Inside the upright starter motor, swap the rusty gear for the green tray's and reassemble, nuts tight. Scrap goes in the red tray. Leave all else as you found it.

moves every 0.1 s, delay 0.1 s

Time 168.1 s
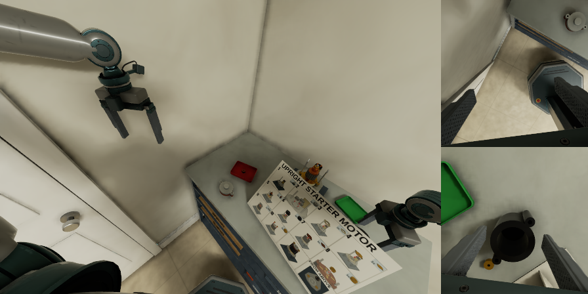C543 R645668297500600500467500405091e666561224 L431583350500600500598500479129e368495296

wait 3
R499499500
hold
hold
R494504502
R490511504
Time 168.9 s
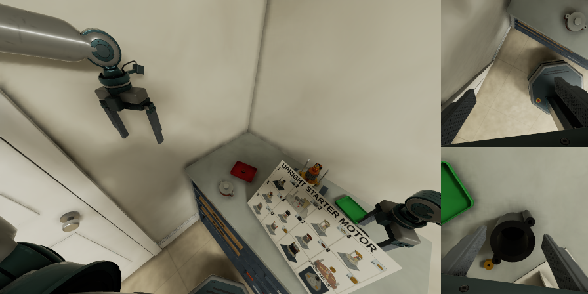C543 R645668297500600500467500405091e666561224 L431583350500600500598500479129e368495296

R489520505
R491527503
R495528501
R497525500500500500500
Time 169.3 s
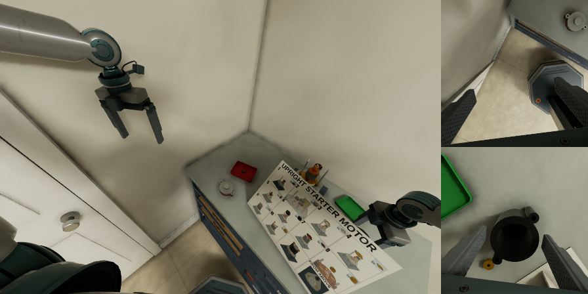C543 R642673299500600500467500405091e665563228 L431583350500600500598500479129e368495296

R499521499e498505514
R499518499
R500512499
hold
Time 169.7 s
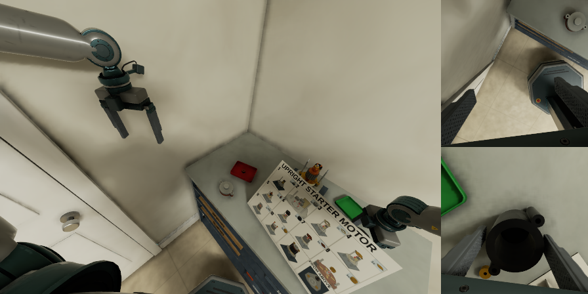C543 R642681299500600500467500405091e665565232 L431583350500600500598500479129e368495296

hold
R499500499
R499499499500500500460
R499499499500500500460
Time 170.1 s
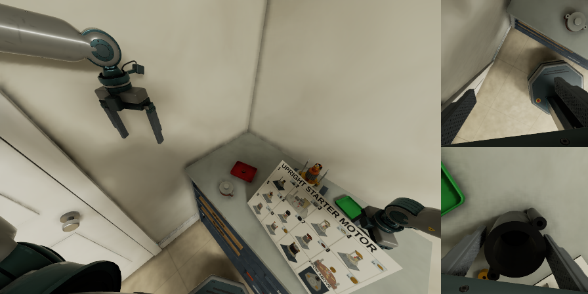C543 R642682299500600500467500405091e664565233 L431583350500600500598500479129e368495296

R499499500500500500460
R499499500500500500490
R499499500500500500490
R499499500500500500490
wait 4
R499488499
R499477499
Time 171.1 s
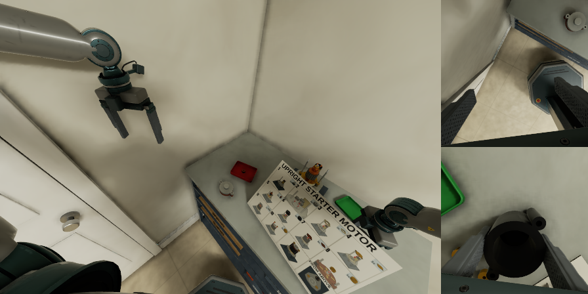C543 R642682299500600500467500406078e664565233 L431583350500600500598500479129e368495296

R499466500
R498459502
R496453508
R493450518
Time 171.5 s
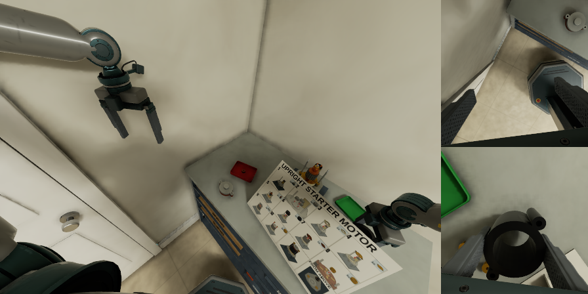C543 R641674299500600500467500405078e665563230 L431583350500600500598500479129e367494295

R490448529
R487447538
R486446543e496487533
R485445544e495484536
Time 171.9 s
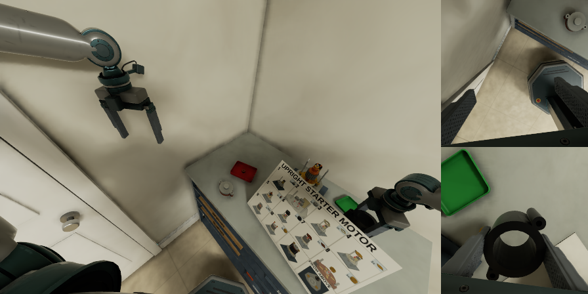C543 R639659308500600499467499405078e665560232 L431583350500600500598500479129e368495296

R485444544e494482537
R485444543e492482538
R484444543e490481540
R484445544e488480542
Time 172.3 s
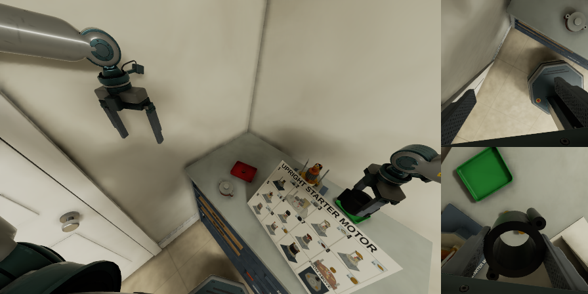C543 R635643321500600499467499406078e663555242 L431583349500600500598500479129e368495295

R483450548
R482456552
R480468558
R479479561
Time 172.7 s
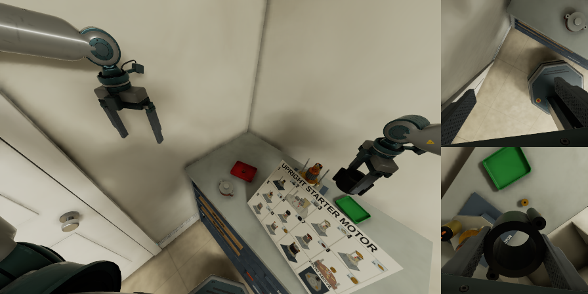C543 R630628337500600499467499406078e659549255 L431583349500600500598500479129e368494295

R479488563
R479493562
R481496554
R485497542e472501543
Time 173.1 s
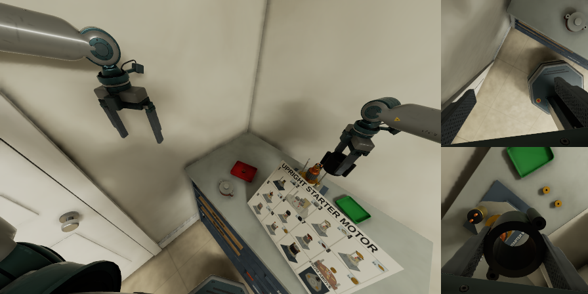C543 R624626356499600499467499405078e651547273 L431583349500600500598500479129e368494295

R490497526e481499527
Re489498515
hold
hold
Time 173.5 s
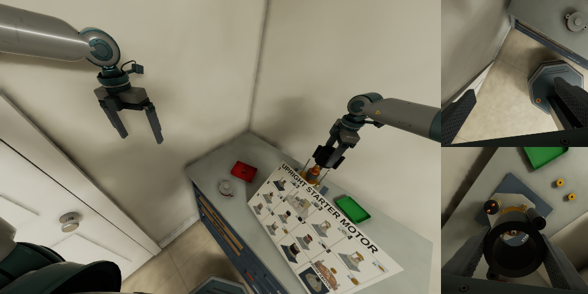C543 R621626365500600499467499405078e644548283 L431583349500600500598500479129e368494294

hold
hold
R494499501
R489502502
